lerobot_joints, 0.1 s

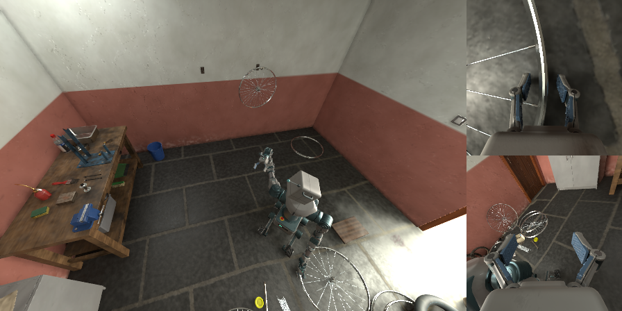R joints 138 146 -25 119 -33 89 18, 151 -436 1010, 93 14 -34, 0 -93 -37, 96. L joints 28 10 -6 37 -42 -16 -105, 355 387 20, 36 30 -88, 49 -86 -9, 50. Torso joints 18. Base. Camera 1049 -81 2141, -56 -41 -71, -62 79 3
{"right_j1.pos": 138.3, "right_j2.pos": 146.2, "right_j3.pos": -24.7, "right_j4.pos": 119.2, "right_j5.pos": -33.0, "right_j6.pos": 89.3, "right_j7.pos": 18.1, "right_grip.pos": 100, "left_j1.pos": 27.8, "left_j2.pos": 10.2, "left_j3.pos": -5.7, "left_j4.pos": 36.5, "left_j5.pos": -41.6, "left_j6.pos": -16.0, "left_j7.pos": -104.7, "left_grip.pos": 52, "t1.pos": 18.0, "forward.pos": 0.0, "left.pos": 0.0, "turn_left.pos": 0.0}

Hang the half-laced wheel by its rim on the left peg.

{"right_j1.pos": 138.2, "right_j2.pos": 146.2, "right_j3.pos": -24.7, "right_j4.pos": 119.2, "right_j5.pos": -33.0, "right_j6.pos": 89.2, "right_j7.pos": 18.1, "right_grip.pos": 100, "left_j1.pos": 28.0, "left_j2.pos": 10.1, "left_j3.pos": -5.5, "left_j4.pos": 36.0, "left_j5.pos": -42.1, "left_j6.pos": -15.9, "left_j7.pos": -104.4, "left_grip.pos": 52, "t1.pos": 17.7, "forward.pos": 0.0, "left.pos": -0.1, "turn_left.pos": 0.0}
